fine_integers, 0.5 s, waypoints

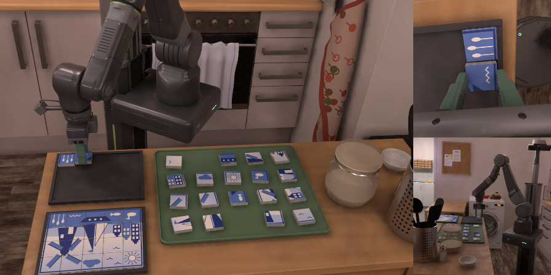R 5 -444 32, 0 0 -100, -53 85 0, 41. Base. Camera 659 -1194 825, -30 74 -60, 91 41 6
531,-44425,3238,-8708,30158,40,4072,0,0,0

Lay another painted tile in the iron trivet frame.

135,-44319,2607,-8697,30162,41,5372,-10,-6,1
